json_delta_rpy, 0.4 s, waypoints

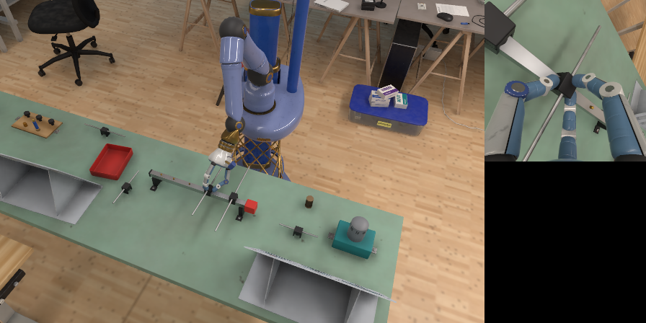R 568 -147 89, 64 -31 -70, -15 -95 28, 21, tips 0 -18 147, 16 10 148, -11 16 151. Base. Camera 1473 51 1249, -67 -6 -74, -10 100 1

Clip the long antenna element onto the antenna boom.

{"arm": {"position": {"x": 3.3, "y": -0.1, "z": 15.7}, "rotation": {"roll": 0.4, "pitch": 1.6, "yaw": 0.3}, "grip": 0.00, "thumb": {"thumb_x": 0.0, "thumb_y": 4.8, "thumb_z": -1.5}, "index": {"index_x": -18.1, "index_y": -9.1, "index_z": -7.9}, "middle": {"middle_x": 8.9, "middle_y": -15.4, "middle_z": -5.9}}, "base": {"forward": -0.3, "left": -0.2, "turn_left": 0.0}}
